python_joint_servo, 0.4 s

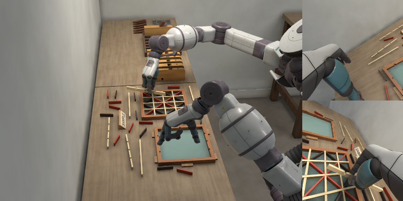R joints 123 59 -82 93 106 -59 -25, 808 -268 84, 3 6 -100, 56 82 7, 0, tips 22 47 153, 24 70 155, 9 55 83. L joints 110 59 -43 110 67 -97 39, 742 338 233, 0 0 -100, -100 0 0, 83, tips 22 14 152, 22 -126 154, 9 -55 93. Torso joints 303. Base. Camera 898 1373 1109, -5 -83 -55, -100 7 -2
right.servo_j([2.150, 1.034, -1.424, 1.631, 1.853, -1.032, -0.440])
right.gripper.move(0.000)
right.move_thumb(0.022, 0.047, 0.153)
right.move_index(0.024, 0.070, 0.155)
right.move_middle(0.009, 0.055, 0.083)
left.servo_j([1.918, 1.029, -0.754, 1.914, 1.169, -1.693, 0.676])
left.gripper.move(0.083)
left.move_thumb(0.022, 0.014, 0.152)
left.move_index(0.022, -0.126, 0.154)
left.move_middle(0.009, -0.055, 0.093)
torso.move(0.303)
base.move(0.000, 0.000, 0.000)

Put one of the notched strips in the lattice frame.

right.servo_j([2.230, 0.963, -1.527, 1.850, 1.461, -0.937, 0.250])
right.move_thumb(0.022, 0.051, 0.152)
right.move_index(0.025, 0.067, 0.154)
left.servo_j([1.920, 1.029, -0.753, 1.914, 1.169, -1.695, 0.676])
left.gripper.move(0.084)
left.move_index(0.022, -0.130, 0.153)
torso.move(0.302)
